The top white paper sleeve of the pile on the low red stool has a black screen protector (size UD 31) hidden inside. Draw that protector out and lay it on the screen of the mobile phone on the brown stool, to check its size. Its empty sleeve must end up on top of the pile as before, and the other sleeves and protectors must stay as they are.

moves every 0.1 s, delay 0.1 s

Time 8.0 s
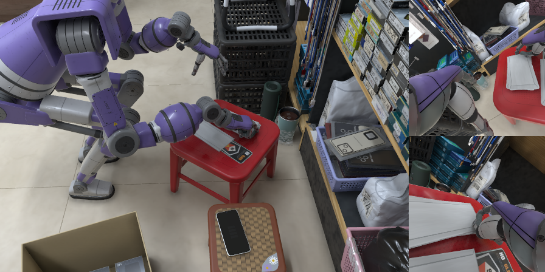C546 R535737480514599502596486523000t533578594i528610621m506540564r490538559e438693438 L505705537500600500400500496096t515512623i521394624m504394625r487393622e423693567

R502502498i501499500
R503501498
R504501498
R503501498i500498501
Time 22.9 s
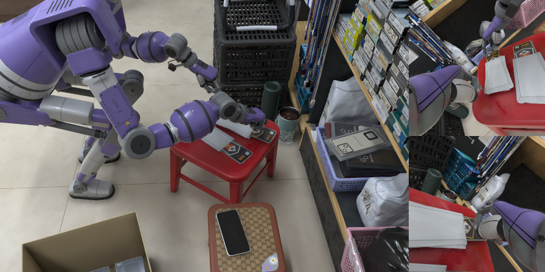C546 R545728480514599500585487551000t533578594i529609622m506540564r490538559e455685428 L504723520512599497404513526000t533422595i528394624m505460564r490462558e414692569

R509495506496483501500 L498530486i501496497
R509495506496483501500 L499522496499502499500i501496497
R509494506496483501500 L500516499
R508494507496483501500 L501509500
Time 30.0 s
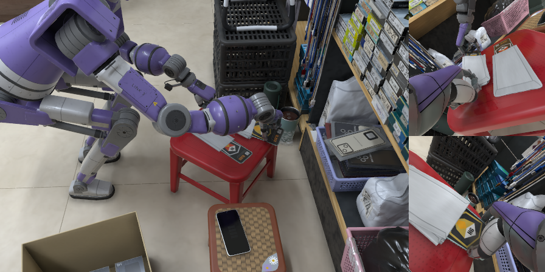C546 R559733481511599491550502586025t515519624i515574626m507543568r490541561e477672435 L504736514517598494408518535000t532422595i528390621m505460564r490462558e412692569

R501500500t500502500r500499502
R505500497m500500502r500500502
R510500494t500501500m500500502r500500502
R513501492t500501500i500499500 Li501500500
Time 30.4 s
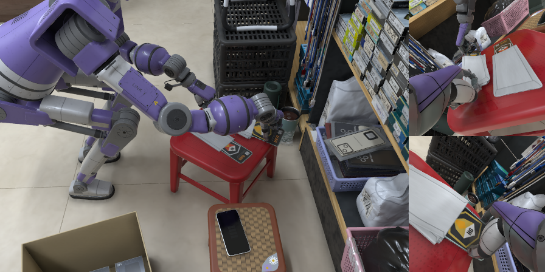C546 R560733480511599491550502586023t515520624i515574626m507543571r490541563e478671435 L504736514517598494408518535000t532422595i528390621m505460564r490462558e412692569

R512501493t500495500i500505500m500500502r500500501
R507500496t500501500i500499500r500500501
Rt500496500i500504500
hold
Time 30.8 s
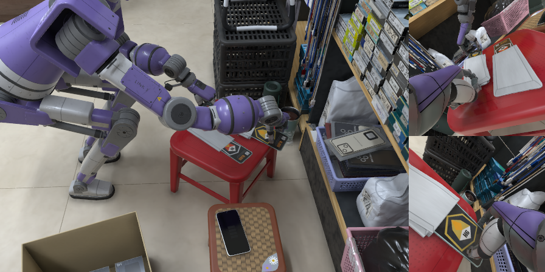C546 R564733478511599491550502586026t515518624i515575626m507543573r490541564e481668438 L504736514516598494408518535000t532422595i529390621m505460564r490462558e412692569

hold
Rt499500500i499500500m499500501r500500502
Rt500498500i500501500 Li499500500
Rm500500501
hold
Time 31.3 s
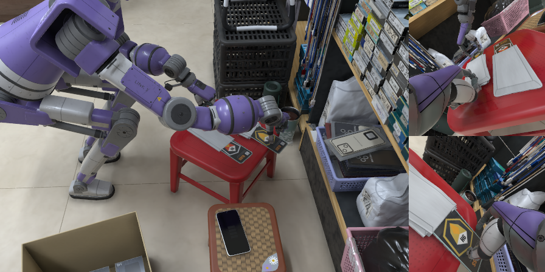C546 R564733478511599491550502586030t515515624i515578626m506543574r490540566e481668438 L504736514516598494408518535000t532422595i529390621m505460564r490462558e412692568

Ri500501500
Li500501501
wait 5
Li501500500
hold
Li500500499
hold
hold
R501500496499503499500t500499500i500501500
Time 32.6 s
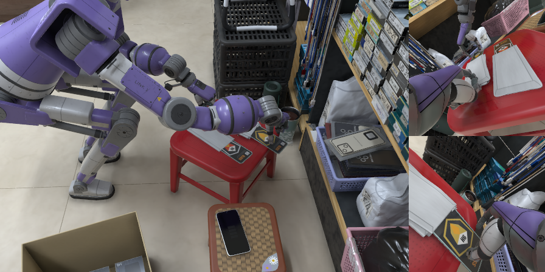C546 R564733478511599491550502586032t515514624i515579626m506543574r490541566e481668438 L504736514516598494408518535000t532422595i529390621m505460564r490462558e412692569

R502499493499505497500t500494500i500506500
R502499492500505496500t500488500i500512500
R502499492500505496500t500484500i500516500
R502499491500506496500t500486500i500514500 Li500501501
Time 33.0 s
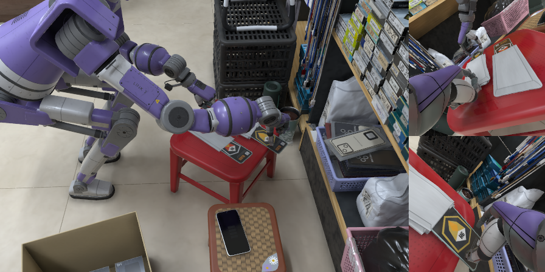C546 R565732475514598490556501583045t515506625i515588626m506543574r490541566e478670435 L504736514516598494408518535000t532422595i529390621m505460564r490462558e412692569

R502499492500506496500
R501500495
hold
hold
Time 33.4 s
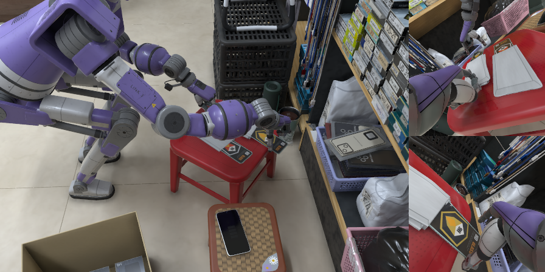C546 R566732473518598489561498579062t515495624i515600626m506543574r490541566e476672433 L504736514516598494408518535000t532422595i529390621m505460564r490462558e412692569

hold
hold
R500509500t500503500i500498500
R500516500
R500515500i500498500
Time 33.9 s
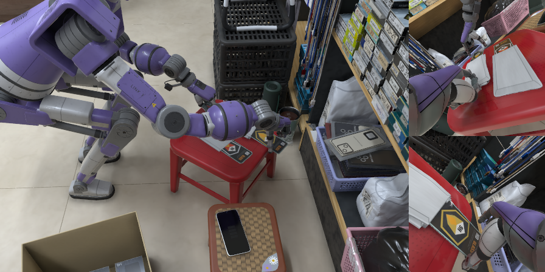C546 R566736472518598489561498579058t515497625i515597626m506543574r490541566e477672434 L504736514516598494408518535000t532422595i529390621m505460564r490462558e412692569

R500510500t500503500i500498500r500500499
R500507500t500505501i500496501m500500497r500500497
R500506500t500501500i500501500m500500501r500499500
R500504500t500498499i500501499m500500501r500500501
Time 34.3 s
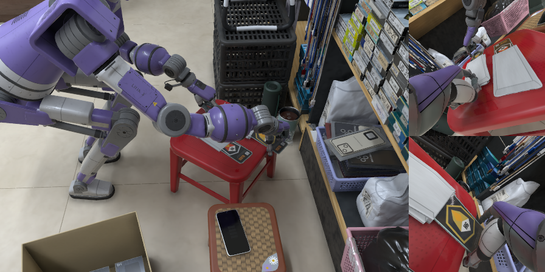C546 R566739472518598489561498579053t515501625i515595626m506543573r490540565e477672436 L504736514516598494408518535000t532422595i529390621m505460564r490462558e412692569

Rt500497499
Li501500500
hold
hold
Li499500500
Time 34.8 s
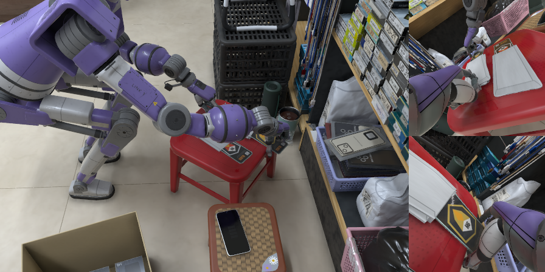C546 R566740472518598489561498579057t515498624i515596625m506543574r490540566e477672436 L504736514516598494408518535000t532422595i529390621m505460564r490462558e412692569

hold
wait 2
Rt500502500i500498500
Rt500508500i500492500
Rt500513500i500487500
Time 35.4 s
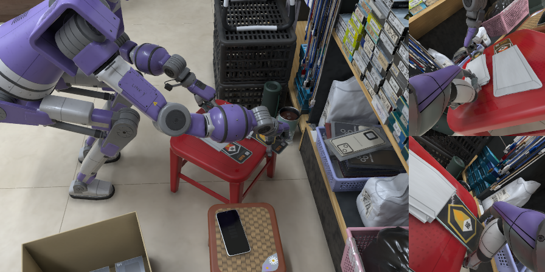C546 R566740472518598489561498579055t515499624i515595625m506543574r490540566e477672436 L504736514516598494408518535000t532422595i529390621m505460564r490462558e412692569

Rt500513500i500487500
Rt500503500i500497500
Rt500505500i500496500m500500498r500500498
Rt500504500m500500497r500500497
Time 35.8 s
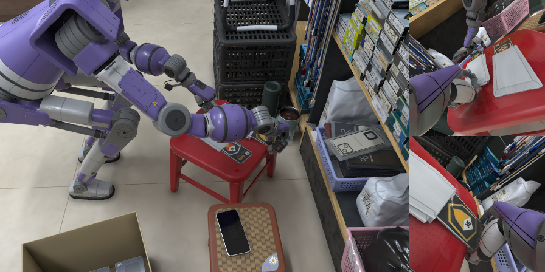C546 R566740472518598489561498579039t515510624i515584625m506543574r490541566e477672436 L504736514516598494408518535000t532422595i529390621m505460564r490462558e412692569

Rt500505500i500494500m500500497r500500497 Li500501500
Rt500505500m500500497r500500497
Rt500505500i500495500m500500497r500500497
Rm500500497
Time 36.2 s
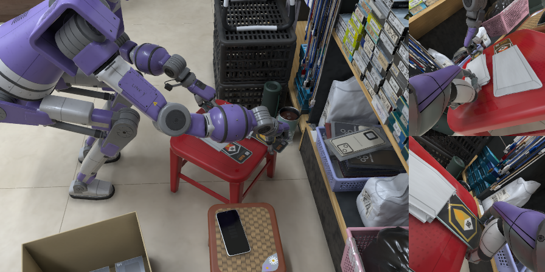C546 R566740472518598489561498579036t515511624i515582625m506543570r490541562e477672436 L504736514516598494408518535000t532422595i529390621m505460564r490462558e412692569

Rr500501498
R501498500499500498500
R501495499497500495500
R501493498496500493500
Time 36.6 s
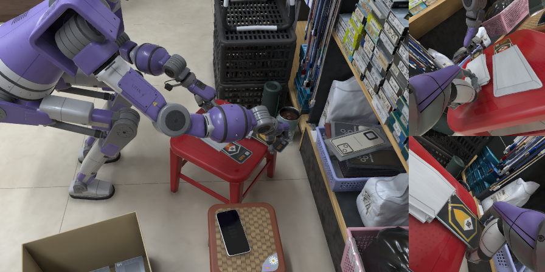C546 R566739472520597488561498579036t515512624i515582625m506543568r490542560e477672436 L504736514516598494408518535000t532422595i529390621m505460564r490462558e412692569

R501493498496500493500e493503489 Li501500501
R504494496497500495500e499499493
R509498492
R512500491 Li500501500
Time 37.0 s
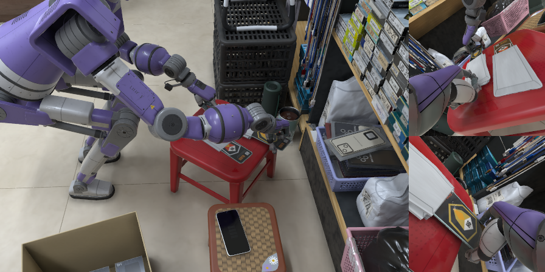C546 R569736470528594483561497579036t515512624i515582625m506543568r490542560e475673433 L504736514516598494408518535000t532422595i529390622m505460564r490462558e412692569

R513500491
R513500490
R513499490 Li499501500
R509499493
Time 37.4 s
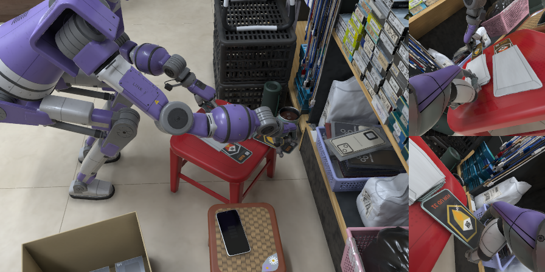C546 R573736466528594483561497579036t515512624i515582625m506543568r490542560e479670435 L504736514516598494408518535000t532422595i529390621m505460564r490462558e412692568

R504500497
hold
hold
hold
R499494500502501503500 L500494500
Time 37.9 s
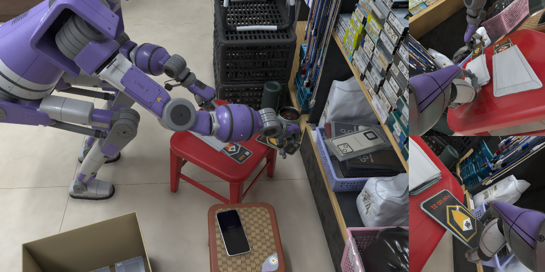C546 R575736465528594483561497579036t515512624i515582625m506543568r490542560e481668436 L504736514516598494408518535000t532422595i529390621m505460564r490462558e412692568

R499488501504501505500 L500487501
R499485501505500507500 L500478504
R498486501506500507500 L500472510i500499500
R499486501506500507500 L500470521
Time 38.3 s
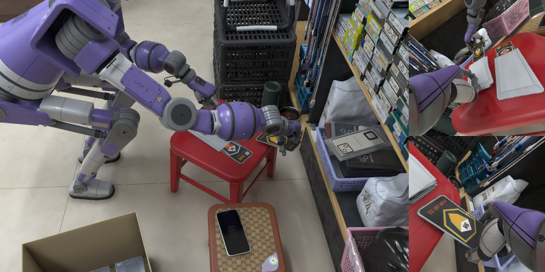C546 R574732466522597487561497579036t515512624i515582625m506543568r490542560e482666435 L504731515517598494408518535000t532422595i529391621m505460564r490462558e412692570

R499485501506500507500 L499471532
R499486502505500507500 L499479537e500485537
R499487501505500507500 L499485537
R499492501 L500493523
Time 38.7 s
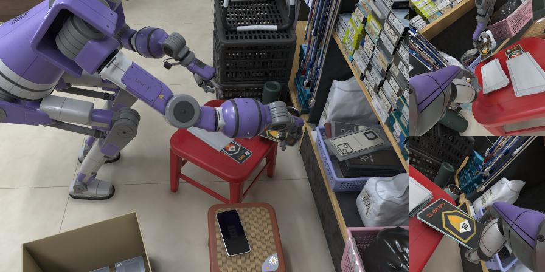C546 R573725467511599496562496578036t515512624i515582625m506543568r490542560e485662435 L504718529517598494408518535000t532422595i529390621m505460564r490462558e413686585

L500498509
R500500499500500501500
R500501500
hold
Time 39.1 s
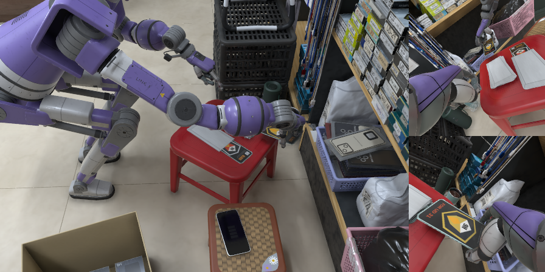C546 R573724467508600498562497579036t515512624i515582625m506543568r490542560e486662435 L503717533516598494408518535000t532422595i529390621m505460564r490462558e412685587

R499500499
R495499492500501500500
R491499485500503500500
R489499480500505500500
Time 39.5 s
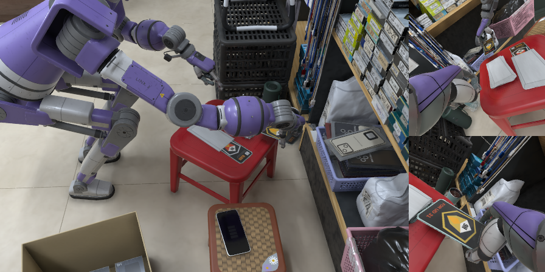C546 R572724464508600498563497578036t515512624i515582625m506543568r490542560e483663431 L503717533516598494408517535000t532422595i529390621m505460564r490462558e412685587

R487499478500505500500
R485499474500506500500
R484500472501506500500
R482500468501507500500
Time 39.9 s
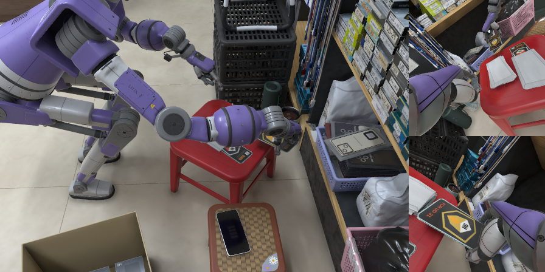C546 R567723456508600497568497573036t515512624i515582625m506543568r490542560e477666423 L503717533516598494408518535000t532422595i529390621m505460564r490462558e412685587

R481500466500507500500e475502470
R479501463500508500500e474500469
R478501462500508500500
R477502460500509500500
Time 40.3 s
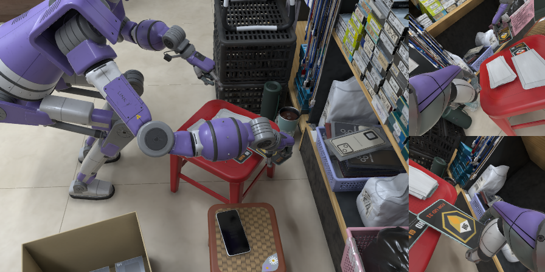C546 R559723441508600497576496565036t515512624i515582625m506543568r490542560e467668411 L503717533516598494408518535000t532422595i529390621m505460564r490462558e412685587

R478502460500509500500
R477503459500509500500
R477503459501509500500
R476505459500509501500
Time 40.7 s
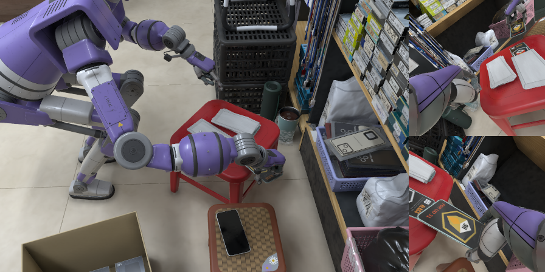C546 R549724424508600495584496555036t515512624i515582625m506543568r490542560e454666399 L503717533516598494408518535000t532422595i529390621m505460564r490462558e412685587

R478505461500509500500
R478506461500509500500
R478507461500508500500
R480509464500508500500
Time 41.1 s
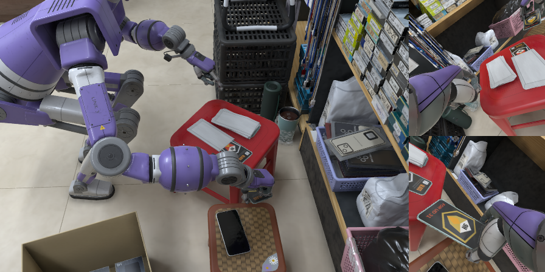C546 R539726407507600495590496543036t515512624i515582625m506543568r490542560e443663391 L503717533516598494408518535000t532422595i529390621m505460564r490462558e412685587

R481509466500508500500
R482510469500507500500
R484511472500507501500
R486512475499506501500
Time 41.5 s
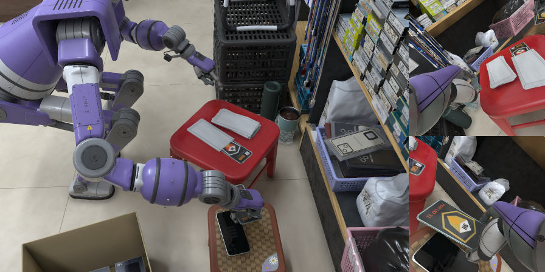C546 R531730392507600494595495532036t515512624i515582625m506543568r490542560e436659387 L503717533516598494408518535000t532422595i529390621m505460564r490462558e412685587

R488511478499505500500
R489512481500505500500
R492511485500504500500
R495507492
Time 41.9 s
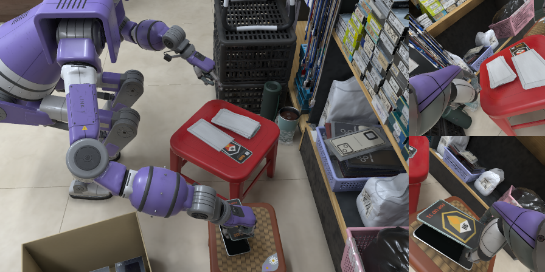C546 R526735382506600494597496524036t515512624i515582625m506543568r490542560e432659387 L503717533516598494408518535000t532422595i529390621m505460564r490462558e412685587

hold
hold
hold
R500504500499501499500
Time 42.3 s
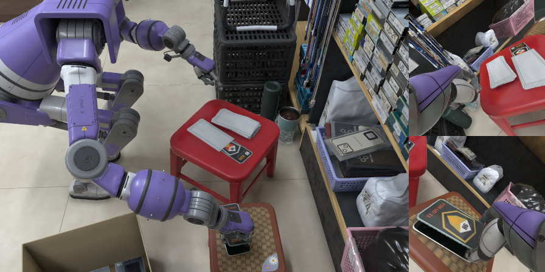C546 R524737380506600493597496522036t515512624i515582625m506543568r490542560e432660387 L503717533516598494408517535000t532422595i529390621m505460564r490462558e412685587

R500509501497501499500
R500512502496500499500
R500510502497500499500
R500508501
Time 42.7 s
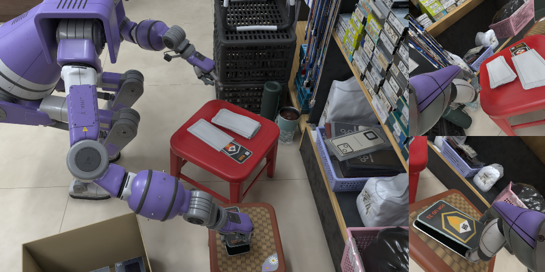C546 R524740380507599490597495522036t515512624i515582625m506543568r490542560e432662388 L503717533516598494408517535000t532422595i529390621m505460564r490462558e412685587

R500506500499500500500
R500504500
R500504500
R500504500
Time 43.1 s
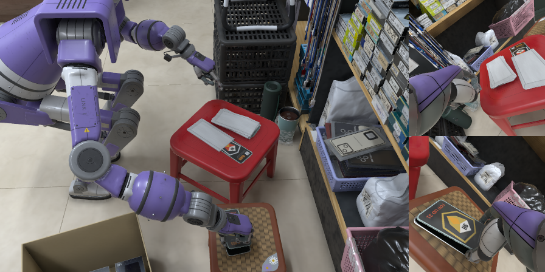C546 R524743380507599488597495522036t515512624i515582625m506543568r490542560e432663389 L503717533516598494408518535000t532422595i529390621m505460564r490462558e412685587

R500503500
R500502500
hold
hold
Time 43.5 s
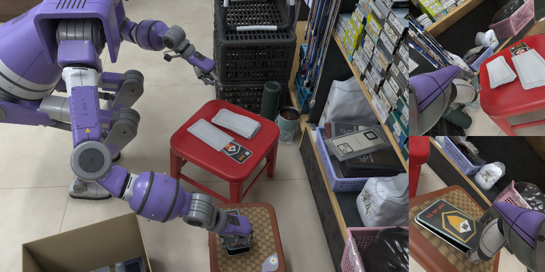C546 R524744380507599488597495522036t515512624i515582625m506543568r490542560e433664390 L503717533516598494408518535000t532422595i529390621m505460564r490462558e412685587

hold
R500501500t500502500i500498500
R500503500t499500500i500499500
R500503500t500499500i500501500
R500503500t500498500i500502500
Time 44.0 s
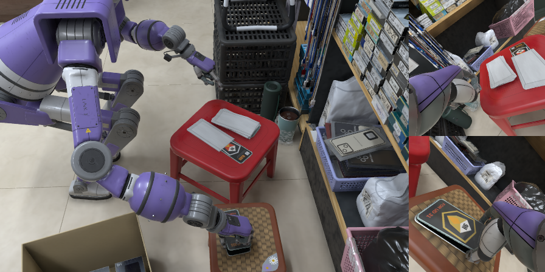C546 R525744380507599488597495522037t515511624i515583625m506543568r490542560e433664390 L503717533516598494408518535000t532422595i529390621m505460564r490462558e412685587

R500504500t500498500i500502500
R500505500t500497500i500503500
Rt500490500i500508500m500500502r500499502
R499506500t500485500i500511500m500500504r500499504
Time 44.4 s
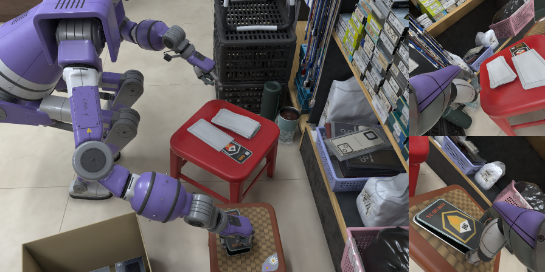C546 R525745380507599488598496522041t515509624i515586625m506543568r490542560e434665390 L503717533516598494408518535000t532422595i529390621m505460564r490462558e412685587

Rt500483500m500500505r500499505
R497507500t500484499m500500504
Rt502488498r500500502
Rr500500501
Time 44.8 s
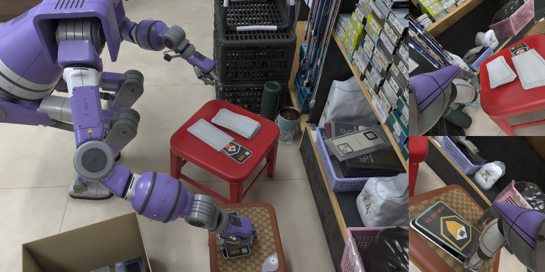C546 R526745380507599488598496522059t513495624i515596625m506543573r490540565e434665391 L503717533516598494408518535000t532422595i529390621m505460564r490462558e412685587

Rt503495499r500500501
hold
Rt504499500
Rt504501500m500500501
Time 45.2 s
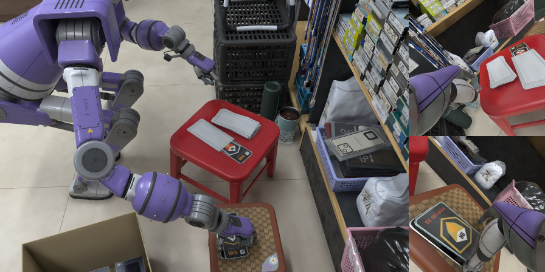C546 R525745380507599488598496522064t513491623i515596625m506543574r490540566e434665391 L503717533516598494408518535000t532422595i529390621m505460564r490462558e412685587

Rt504502500
R497502501t504503501
R498498502t505504501
R499494502t504504501
